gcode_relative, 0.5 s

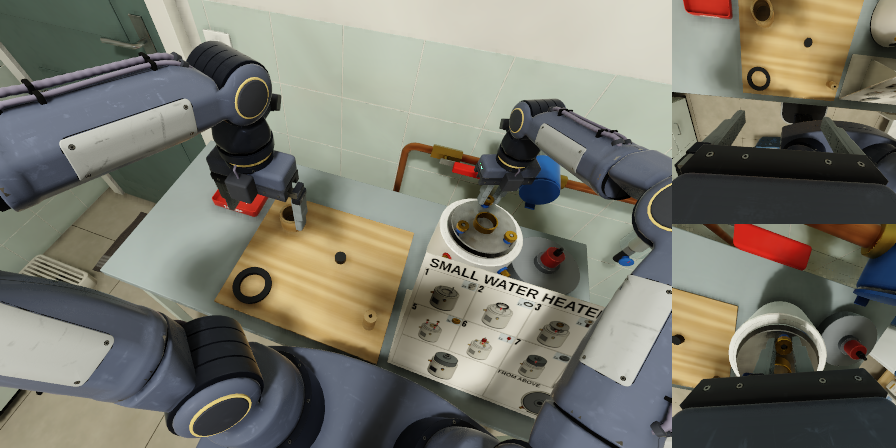R 617 -146 206, 0 0 -100, 35 -94 0, 23. L 301 238 383, 0 0 -100, 0 -100 0, 110. Base. Head 20 56. Camera 41 25 811, 53 19 -83, 34 -94 0

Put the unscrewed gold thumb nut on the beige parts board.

T1 G91 G1 X-0.2 Y0.6 Z0.5 A0.0 B-0.1 C63.2 S11.0
